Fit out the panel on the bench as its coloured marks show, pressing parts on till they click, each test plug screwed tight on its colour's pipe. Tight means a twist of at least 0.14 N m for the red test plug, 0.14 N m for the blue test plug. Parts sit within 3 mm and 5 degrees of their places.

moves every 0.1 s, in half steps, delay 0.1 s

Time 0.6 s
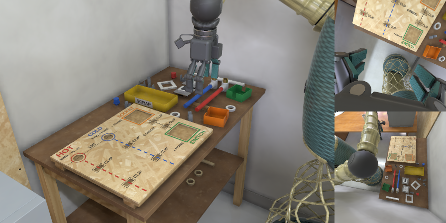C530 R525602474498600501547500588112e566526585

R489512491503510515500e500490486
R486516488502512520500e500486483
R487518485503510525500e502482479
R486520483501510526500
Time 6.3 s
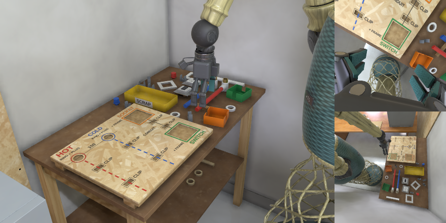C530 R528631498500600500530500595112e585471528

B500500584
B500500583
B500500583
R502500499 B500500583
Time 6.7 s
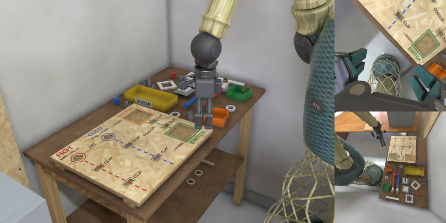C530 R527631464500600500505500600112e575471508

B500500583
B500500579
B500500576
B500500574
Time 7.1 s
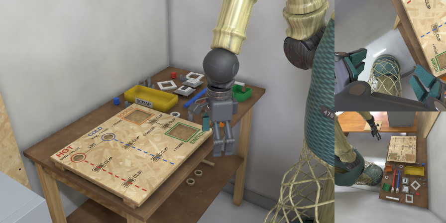C530 R535631433500600500481500598112e571472487

B500500570
R500500500 B500500565
B500500560
B500500554
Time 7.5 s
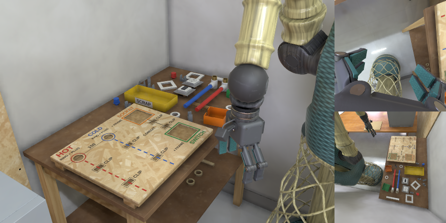C530 R545631412500600500464500593112e571472473

B500500547
B500500541
R500498503 B500500534
B500500527
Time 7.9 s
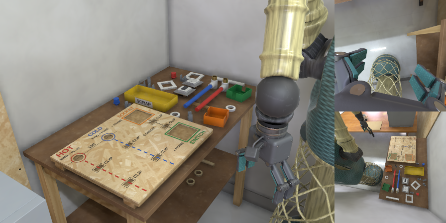C530 R555631397500600500451500587112e572472460

B500500519
B500500512
R498500501500502500500 B501500505
B507500500
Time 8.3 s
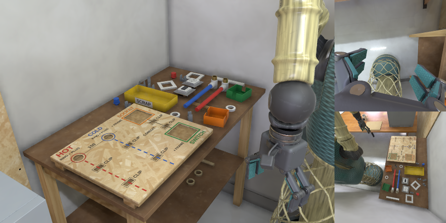C530 R559631392500600500447500585112e574471455

B518500499
B530500500
B540500500
B549500500
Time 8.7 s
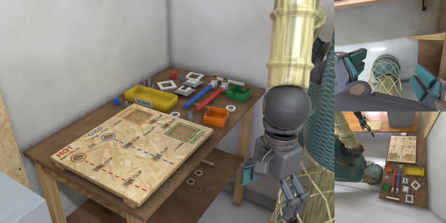C530 R553631384500600500448500585112e569471449

B557500500
B563500500
B565500500
B565500500
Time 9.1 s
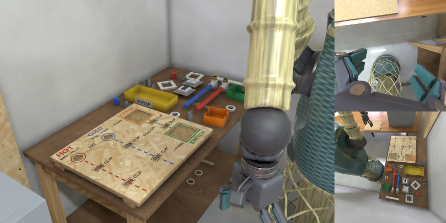C530 R538631364500600500448500585112e555471430

B563500500
B560500500
B553500500
B544500500
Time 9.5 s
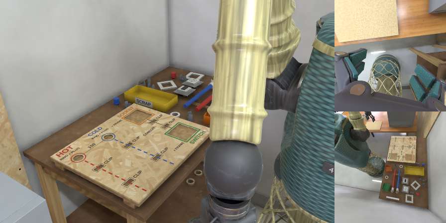C530 R521631343500600500448500585112e538471409

B534500500
B523500500
B511500500
B503500498
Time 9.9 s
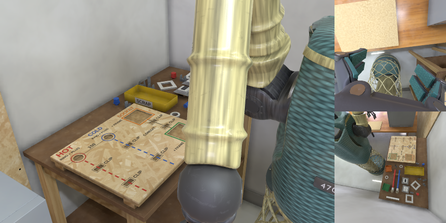C530 R513631333500600500448500585112e528471397

B500500492
B499500484
B499500477
B500500470
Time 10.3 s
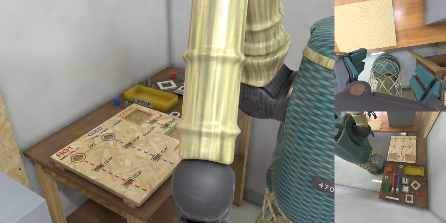C530 R510631337500600500451500587112e527471400

B500500463
R498500501 B499500457
B500500451
B500500445
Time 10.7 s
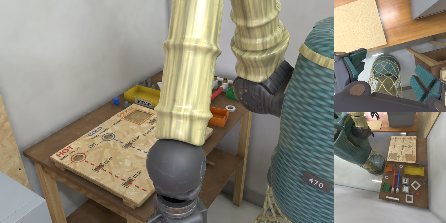C530 R501631349500600500461500592112e525471408

B500500439
R501500502 B500500435
B500500431
B500500427
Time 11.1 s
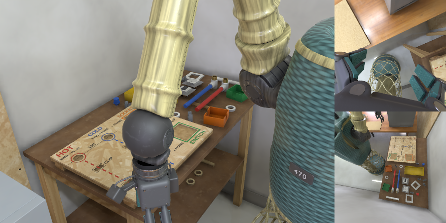C530 R490631371500600500479500598112e524471424

B500500423
B500500420
B500500418
B500500417
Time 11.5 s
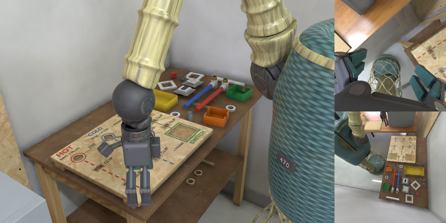C530 R482631402500600500502500600112e528471444

B500500416
B500500415
B500500415
B500500417
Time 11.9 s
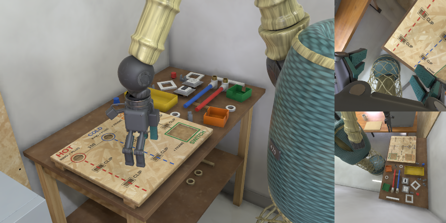C530 R482631440500600500530500595112e539471470

B500500419
B500500421
B500500424
B500500427
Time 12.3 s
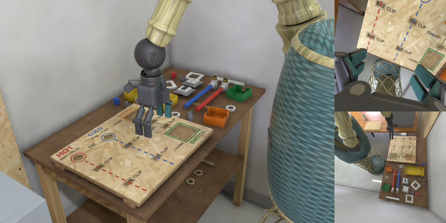C530 R491631470500600500552500585112e553471486

B500500430
B500500435
B500500441
B500500445
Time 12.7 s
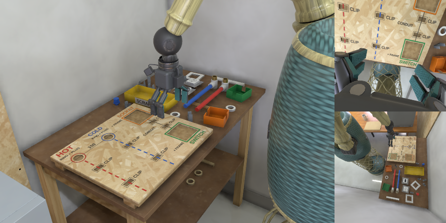C530 R501631491500600500566500575112e564471494

B500500451
B500500458
B500500464
B500500470
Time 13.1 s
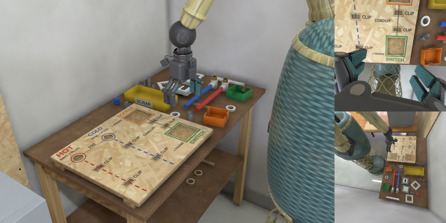C530 R513631506500600500576500565112e576471501

R499498498 B500500478
B500500485
R498500497 B500500492
hold
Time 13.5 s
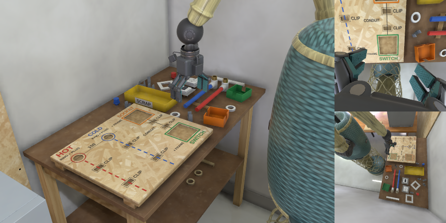C530 R518631512500600500580500560112e582471503

hold
hold
hold
R484504516500500500460
R467508533500500500460
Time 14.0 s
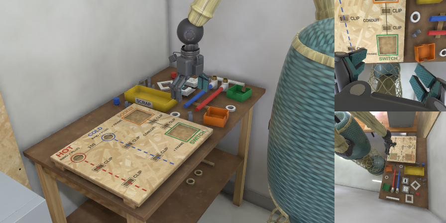C530 R518631512500600500580500560112e582471503

R446516552500500500460
R432520567500500500460
R424520576500498500460
R420520578501498502474
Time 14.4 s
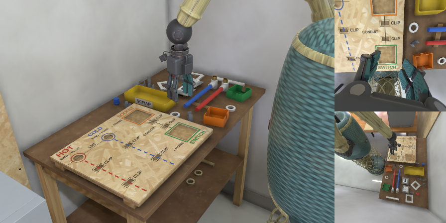C530 R505634524500600500580500560057e572479513

R422520577e452546553
R421520575e455550554
R422520577
R422520577
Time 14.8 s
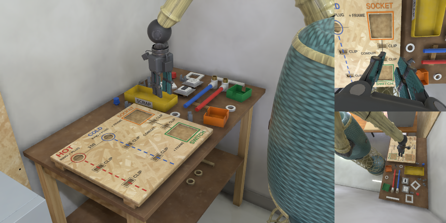C530 R490638539500600500580500560034e564487523

R422520577
R421520575501498502500
R421520575
R421522575
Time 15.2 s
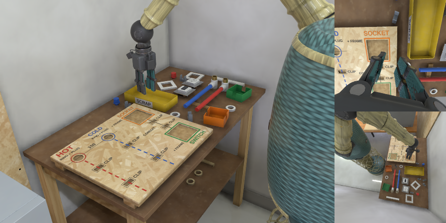C530 R473643556500600500579500561034e554499532

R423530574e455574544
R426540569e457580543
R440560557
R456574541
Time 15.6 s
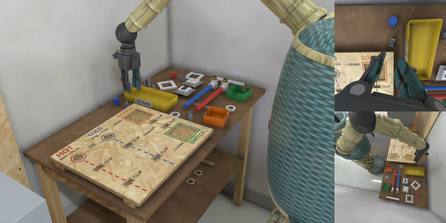C530 R455651574500600499579500561034e542520543

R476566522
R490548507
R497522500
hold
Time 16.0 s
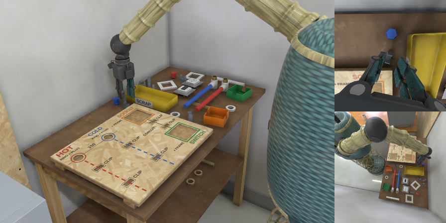C530 R450663578500600500579500561034e537529545

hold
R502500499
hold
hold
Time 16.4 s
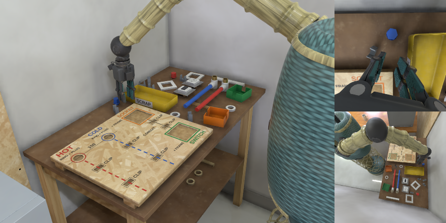C530 R450664578500600500579500561034e537529545

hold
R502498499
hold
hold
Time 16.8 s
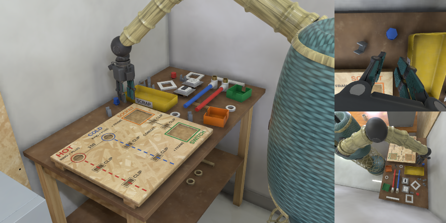C530 R450664578500600500579500561034e537529545

R500500500
hold
R495494496
R483486490500504500500
R464482477500510500500
R442486463500516500500
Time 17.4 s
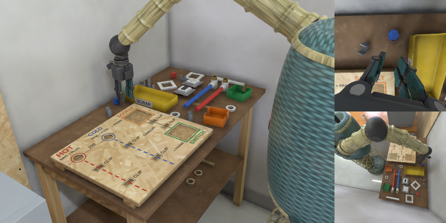C530 R448662577500600500581500559034e536529544

R430496456500520500500
R430506459500522500500
R445514468500518500500
R465518478500510500500
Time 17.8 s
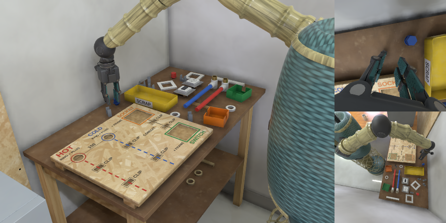C530 R434662568500600500588500547034e528534536

R484516487500504500500
R494508495
hold
hold
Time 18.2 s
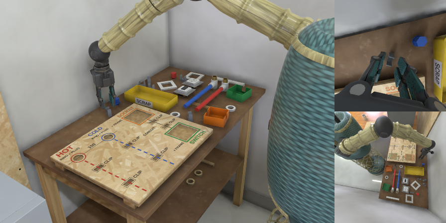C530 R430665566500600500590500544034e524538533

R500520500
R500540500500502500500
R500548500
R500538500
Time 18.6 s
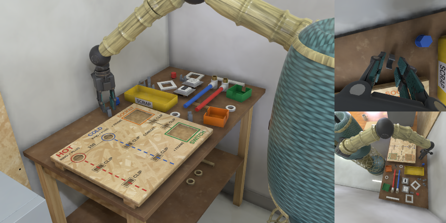C530 R430671566501600500590500543034e522541533

R503522500501500502500
hold
hold
R499498498500500500466
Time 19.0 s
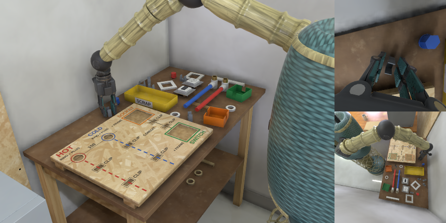C530 R431675566500600500590500543034e521544534

hold
R499500498
hold
hold
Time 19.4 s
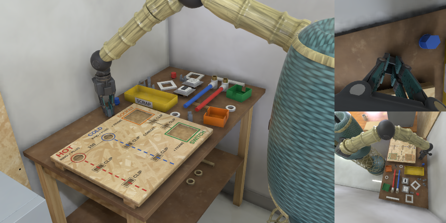C530 R430675566500600500590500543015e521544534

hold
R499478498e508486504
R501456494500498500500
R503430483500490500500
R505424465500480500500
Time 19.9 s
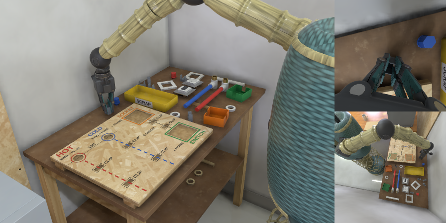C530 R430670566500600500590500543015e523541534

R504438451500472500500
R505470441500466497500
R504490436499462498500
R505498438499462498500
